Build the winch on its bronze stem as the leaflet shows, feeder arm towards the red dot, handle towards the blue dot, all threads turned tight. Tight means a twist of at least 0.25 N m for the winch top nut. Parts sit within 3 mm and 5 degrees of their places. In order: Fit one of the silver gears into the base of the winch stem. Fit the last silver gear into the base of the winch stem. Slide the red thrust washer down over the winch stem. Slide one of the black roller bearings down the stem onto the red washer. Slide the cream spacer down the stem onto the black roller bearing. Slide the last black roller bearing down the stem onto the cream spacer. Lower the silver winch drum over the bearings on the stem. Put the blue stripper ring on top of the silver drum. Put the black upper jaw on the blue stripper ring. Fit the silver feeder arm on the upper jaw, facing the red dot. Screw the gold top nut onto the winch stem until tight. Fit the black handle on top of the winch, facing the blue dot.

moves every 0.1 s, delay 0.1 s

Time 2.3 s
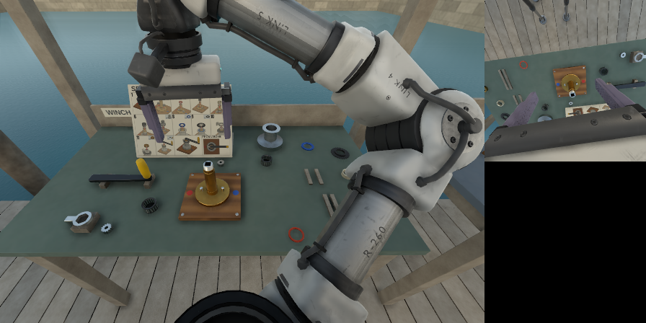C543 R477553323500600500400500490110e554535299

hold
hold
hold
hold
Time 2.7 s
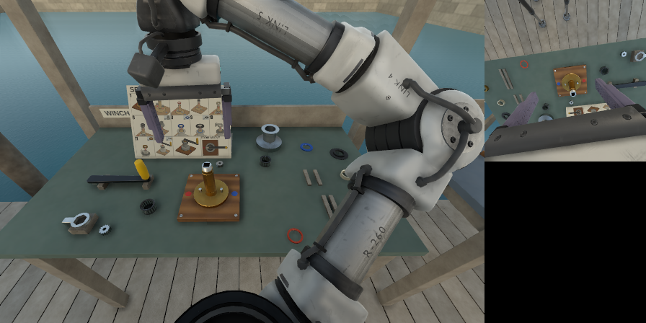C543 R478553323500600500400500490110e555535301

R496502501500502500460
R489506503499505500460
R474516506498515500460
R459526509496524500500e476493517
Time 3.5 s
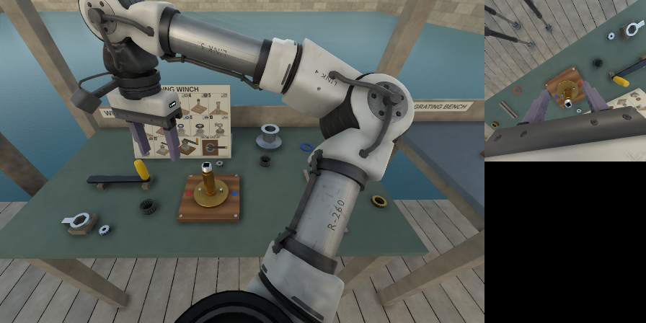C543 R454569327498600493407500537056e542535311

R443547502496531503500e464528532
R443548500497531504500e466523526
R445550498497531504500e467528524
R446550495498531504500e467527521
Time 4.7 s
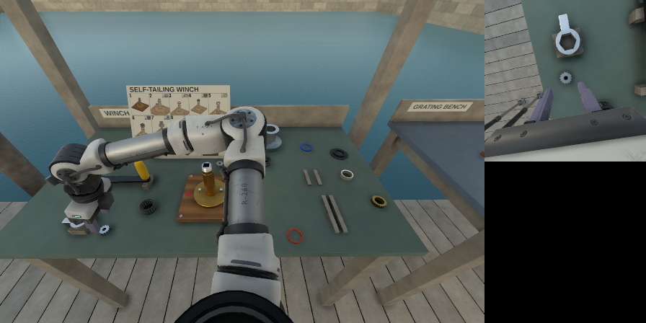C543 R397629323476597500500500600048e501559334

R494509500
hold
hold
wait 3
R500500499
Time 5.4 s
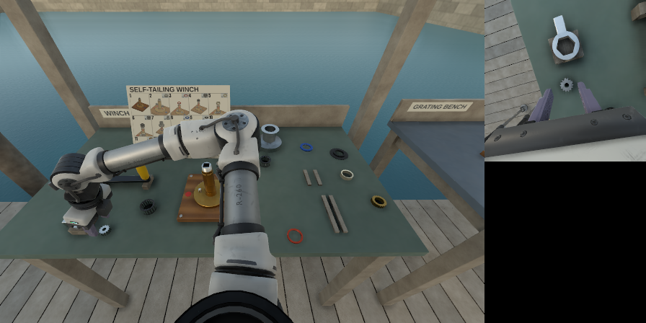C543 R394633323474597501505500600048e498561334

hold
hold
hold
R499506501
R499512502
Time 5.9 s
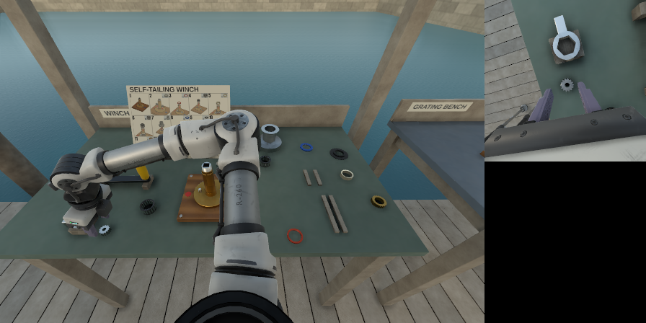C543 R394633323474597501505500600048e498561334

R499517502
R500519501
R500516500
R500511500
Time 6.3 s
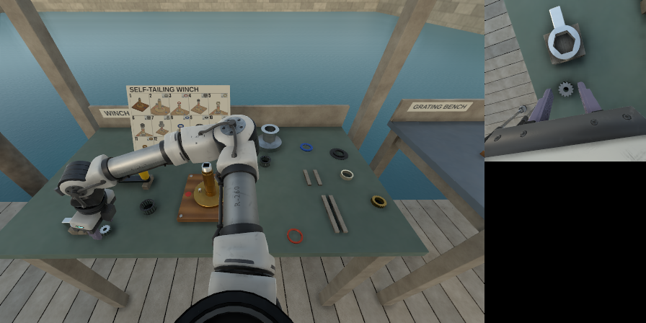C543 R394640324475597501505500600048e497564335

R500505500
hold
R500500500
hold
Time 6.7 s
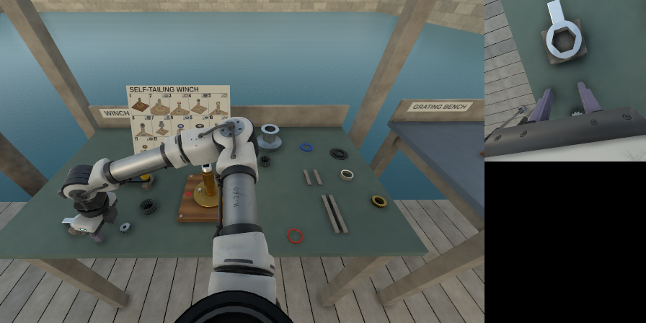C543 R394642323474597501505500600048e496565335

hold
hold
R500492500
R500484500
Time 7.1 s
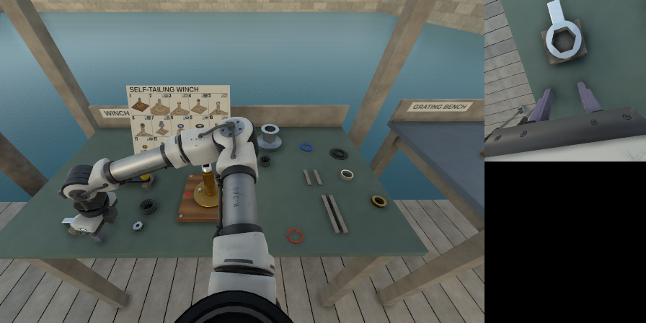C543 R394642324474597501505500600048e496565335

R500479500
R500481500
R500487500
hold
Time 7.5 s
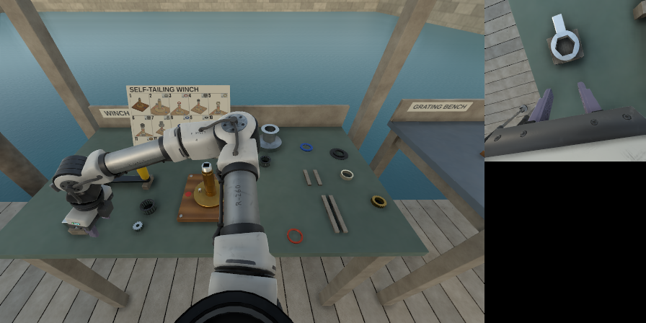C543 R394634324474597501505500600048e497562335

hold
hold
R495499495
R490497488
R480497477
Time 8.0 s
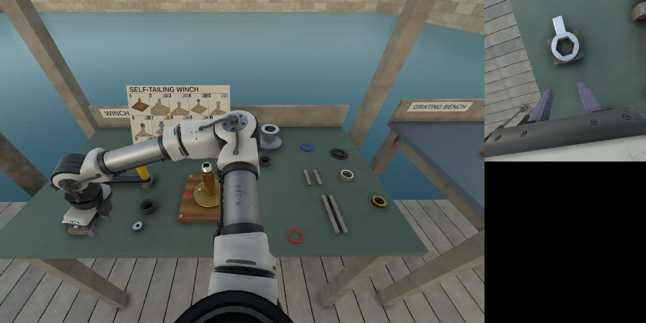C543 R394633323474597501505500600048e497561334

R473498468
R470500465
R473501468
R480502477
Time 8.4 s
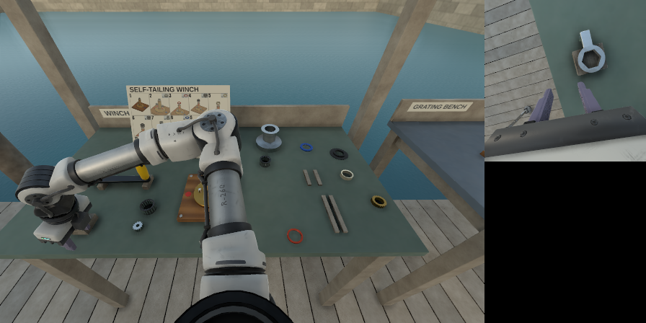C543 R384632312475597501505500600048e485560333

R488503486
R495502494
hold
R500500500
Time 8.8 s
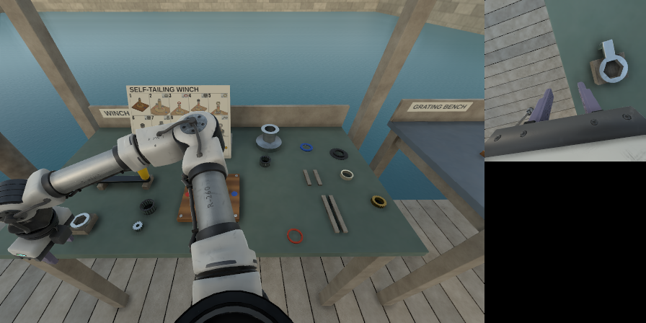C543 R378633305475597501505500600048e477560332

hold
R499500500
R495499500
R489497499
R479497498
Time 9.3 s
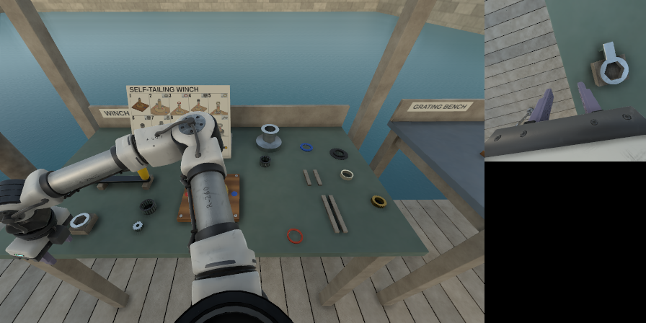C543 R377633305474597501505500600048e477560332

R470498497
R467500497
R471502497
R479503498
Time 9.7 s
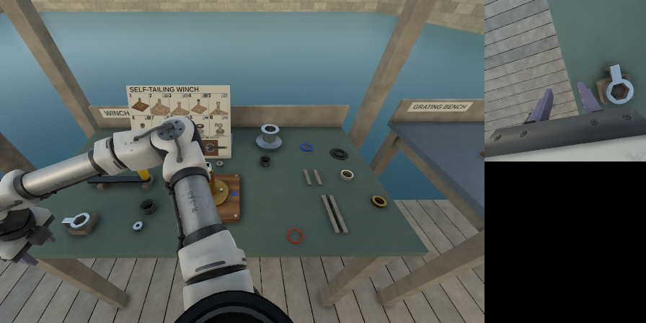C543 R365632304475597501505500600048e467561329

R487503499
R494501500
hold
hold
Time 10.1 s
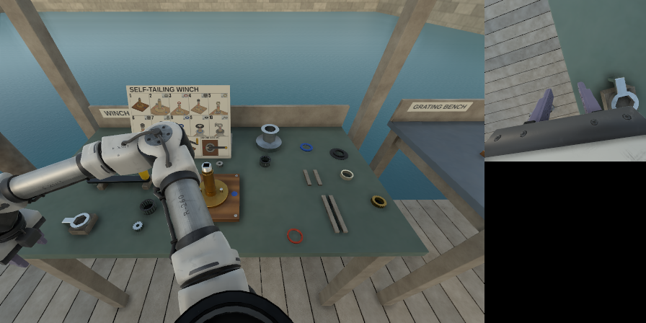C543 R361633303475597501505500600048e461563327

R505497502500504500500
R513494506500509500500
R528490512500518500500
R543487518500526500500
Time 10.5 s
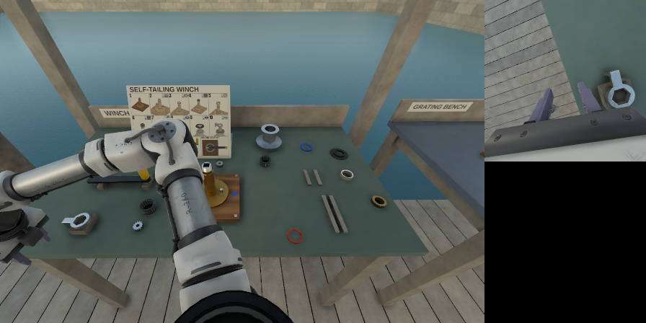C543 R364632305475597503513500599048e463562327

R555485522500533500500
R562485524500535500500e553478506
R566487526500536499500e555492507
R567490527500537499500e556496505
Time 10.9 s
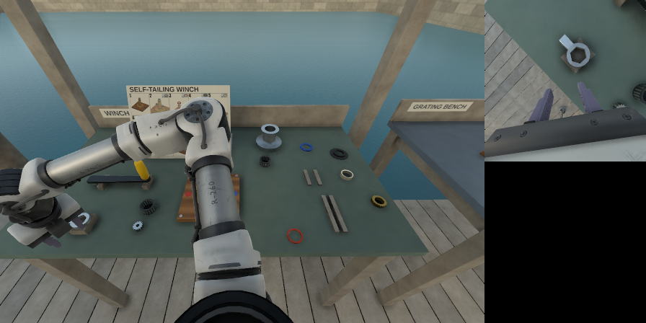C543 R386626314478596515556500583048e481552331

R565497526500538499500e552498502
R561504523500537499500e548507502
R549514518500533499500e535512502
R535521513500528500500
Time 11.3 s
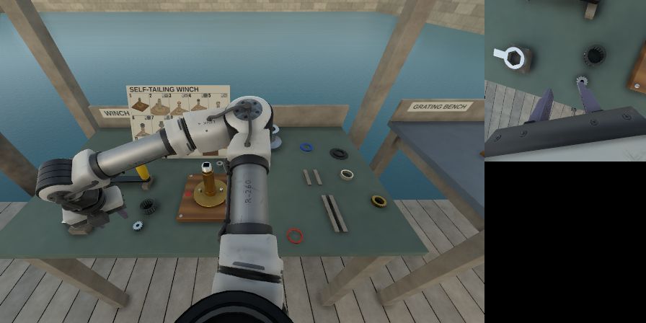C543 R412625324488597523590500545048e503552332

R519522507500520499500
R508517503500512499500
R502510501
hold
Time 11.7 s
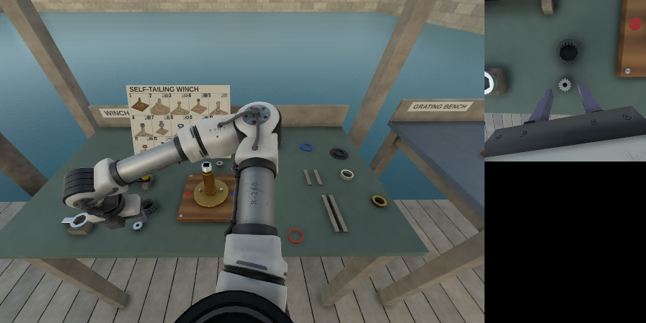C543 R419633326495597525598500521048e508555333

hold
R500500500
R500501500
R499506501
R497511501
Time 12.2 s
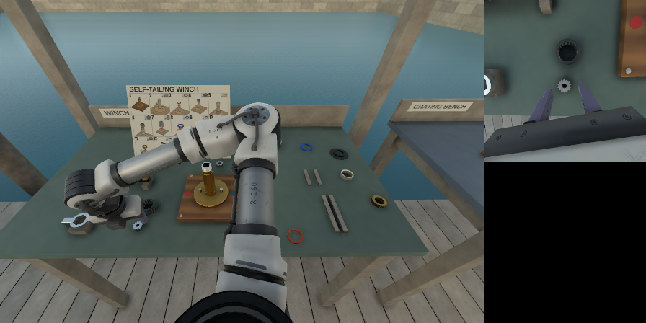C543 R419633326495597526598500521048e507556333

R497516501
R498517501
R499514500
R499510500
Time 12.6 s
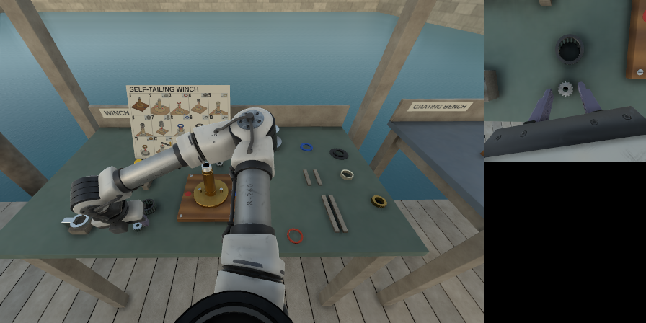C543 R418640327495597525598500521048e506559334

R500505500
hold
hold
hold
R500500500500500500460
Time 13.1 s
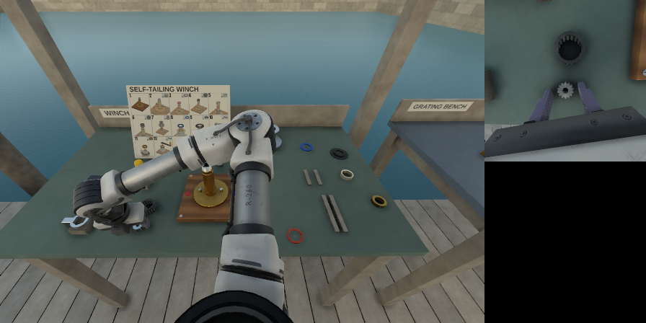C543 R418642327495597525598500521048e505560334

R500500500500500500460
R500500500500500500460
hold
R500500500500500500460
hold
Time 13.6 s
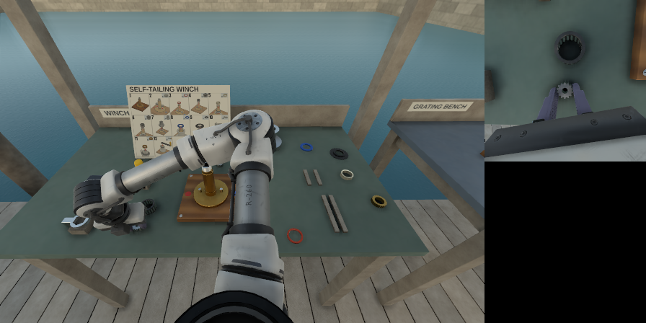C543 R418642327495597525598500521029e505560334

R500499500
R500492500
R502482501500502500500
R508466505500508500500
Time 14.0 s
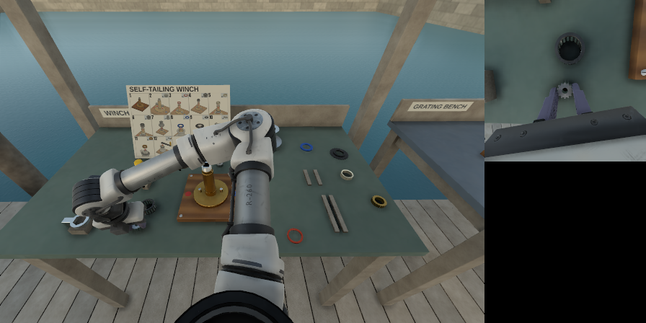C543 R418640327495597525598500521028e505560334

R516454510500516500500
R528452519500527500500
R538460525500535500500e530492492
R545474530500539500500e533503494
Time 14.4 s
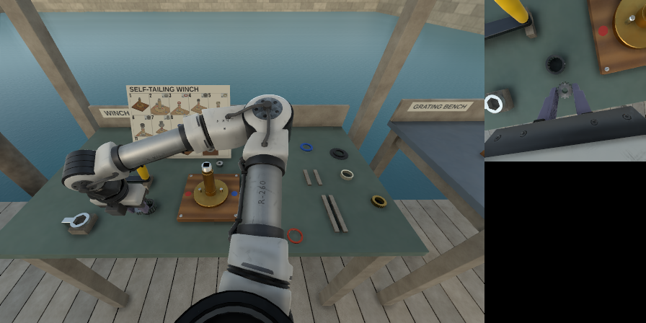C543 R426622332502597526600500493028e512551331

R547487532499540500500
R548499532500540499500
R547508530500539499500
R541518526500534499500
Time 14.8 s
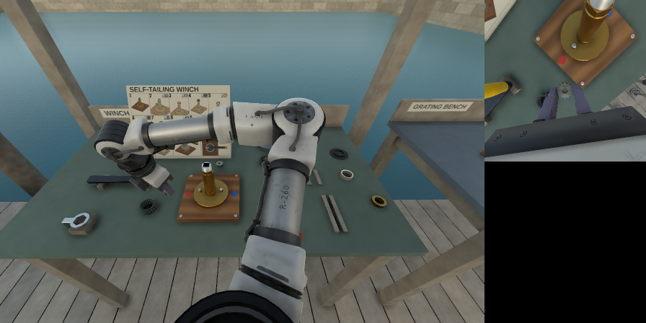C543 R445618345515597521581500441028e525551328

R533524520500527500500
R521523513500518500500
R512516507500511500500
R504508503
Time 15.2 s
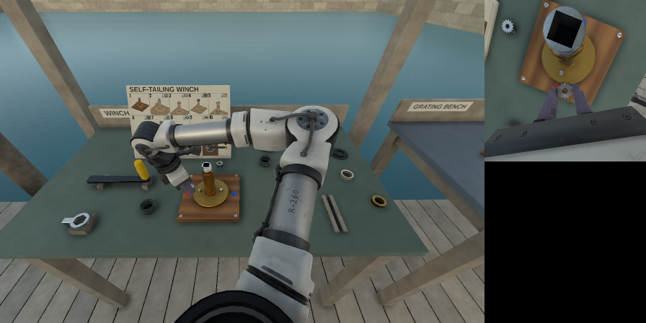C543 R457626352521597514556500417028e532554326

R501503501
hold
hold
R504500503
R508500507
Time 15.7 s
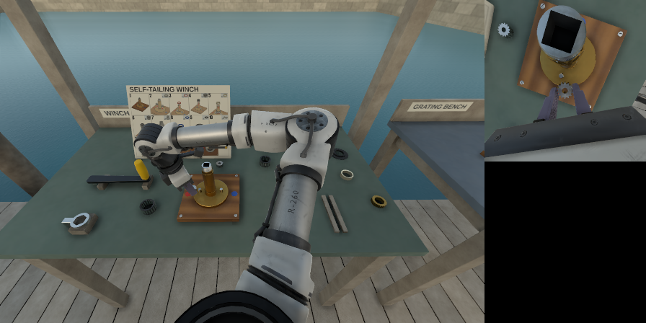C543 R458628353522597514554500416028e532555326

R511501510
R511502509
R508503507
R504504504
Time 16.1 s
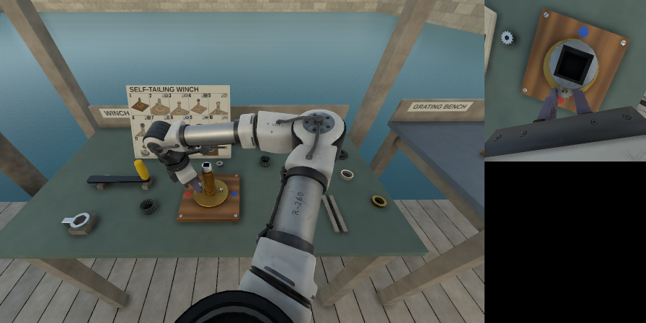C543 R462628356522597514554500416028e535555325

R501505502
R500506500
R500506500
R500506500
